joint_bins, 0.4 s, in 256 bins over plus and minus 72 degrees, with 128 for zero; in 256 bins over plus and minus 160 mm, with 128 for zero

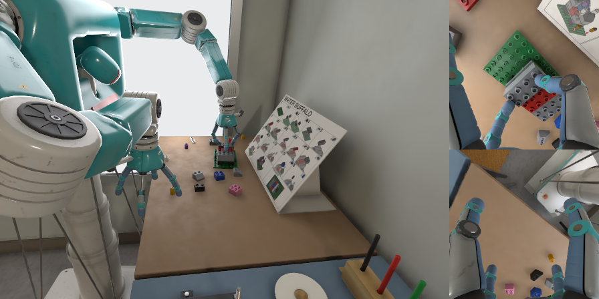R joints 49 54 -74 135 59 -87 -1, 273 -201 111, 0 1 -100, 0 100 1, 126, tips 0 -73 123, 72 0 123, 0 72 123, -72 0 123. L joints 89 39 -121 85 101 -43 -125, 487 216 72, 3 1 -100, 100 -4 3, 44, tips 0 28 122, 98 0 106, 0 -29 123, -96 0 109. Torso joints 524. Base. Camera 410 -724 478, 7 90 -42, 100 -5 6

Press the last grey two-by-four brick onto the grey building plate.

128 128 128 128 128 128 128 255 128 128 128 128 128 128 128 128 128 128 128 128 127 127 128 127 128 128 128 59 128 128 128 128 128 128 128 128 128 128 128 128 128 128 128 128
